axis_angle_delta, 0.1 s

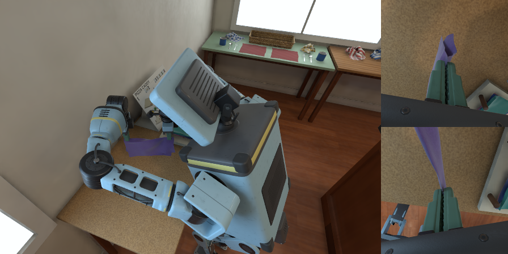R 381 -13 1033, 0 0 -100, 58 -82 0, 2. L 548 107 1033, 0 1 -100, 58 -82 -1, 2. Base. Camera -47 510 1749, 37 -62 -69, -85 -53 3

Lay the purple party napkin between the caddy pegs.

right position: -0.1 0.0 0.0; gripper: 0.0
left position: -0.1 0.0 0.0; rotation: 0.17 -0.98 -0.13 0.1; gripper: 0.5
base: 0.3 -3.2 -4.9
